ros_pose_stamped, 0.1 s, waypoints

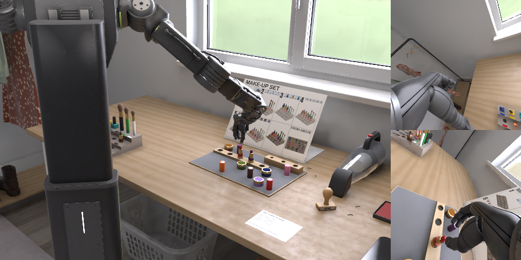R 205 -600 863, 1 0 -100, 98 21 1, 27, tips 13 19 104, 20 59 105, 6 59 105, -9 34 55, -18 33 50. L 546 31 1351, 0 0 -100, -100 0 0, 81, tips 13 10 103, 18 -89 104, 3 -90 105, -11 -90 102, -24 -88 86. Base. Camera -1330 -223 1511, 92 -12 -36, -13 -99 0
right_pose: {position: {x: 0.2054, y: -0.6001, z: 0.8631}, orientation: {x: 0.627, y: 0.779, z: 0.003, w: 0.002}}
right_gripper: {position: 0.0274}
right_thumb: {thumb_x: 0.0130, thumb_y: 0.0193, thumb_z: 0.1040}
right_index: {index_x: 0.0201, index_y: 0.0593, index_z: 0.1049}
right_middle: {middle_x: 0.0057, middle_y: 0.0593, middle_z: 0.1052}
right_ring: {ring_x: -0.0087, ring_y: 0.0343, ring_z: 0.0549}
right_little: {little_x: -0.0177, little_y: 0.0328, little_z: 0.0497}
left_pose: {position: {x: 0.5464, y: 0.0314, z: 1.3512}, orientation: {x: 0.707, y: -0.707, z: -0.001, w: 0.000}}
left_gripper: {position: 0.0806}
left_thumb: {thumb_x: 0.0127, thumb_y: 0.0103, thumb_z: 0.1033}
left_index: {index_x: 0.0177, index_y: -0.0890, index_z: 0.1043}
left_middle: {middle_x: 0.0033, middle_y: -0.0895, middle_z: 0.1053}
left_ring: {ring_x: -0.0105, ring_y: -0.0901, ring_z: 0.1021}
left_little: {little_x: -0.0236, little_y: -0.0879, little_z: 0.0857}
base: {forward: 0.0000, left: 0.0000, turn_left: 0.000}

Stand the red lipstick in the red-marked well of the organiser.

right_pose: {position: {x: 0.2005, y: -0.6035, z: 0.8561}, orientation: {x: 0.623, y: 0.782, z: 0.001, w: 0.000}}
right_gripper: {position: 0.0270}
right_thumb: {thumb_x: 0.0122, thumb_y: 0.0186, thumb_z: 0.1050}
right_ring: {ring_x: -0.0087, ring_y: 0.0343, ring_z: 0.0544}
right_little: {little_x: -0.0182, little_y: 0.0325, little_z: 0.0496}
left_pose: {position: {x: 0.5462, y: 0.0317, z: 1.3514}, orientation: {x: 0.707, y: -0.707, z: -0.001, w: 0.000}}
base: {forward: -0.0003, left: 0.0005, turn_left: 0.000}
